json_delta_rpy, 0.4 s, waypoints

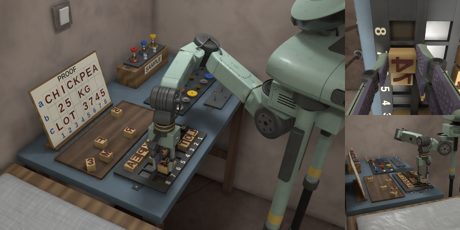R 440 294 57, 0 0 -100, 96 27 0, 35. Base. Camera -145 913 852, 54 -61 -58, -74 -68 2

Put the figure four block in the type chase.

{"arm": {"position": {"x": -0.2, "y": 0.2, "z": -6.1}, "rotation": {"roll": 0.1, "pitch": 0.0, "yaw": 0.1}, "grip": 0.24}}
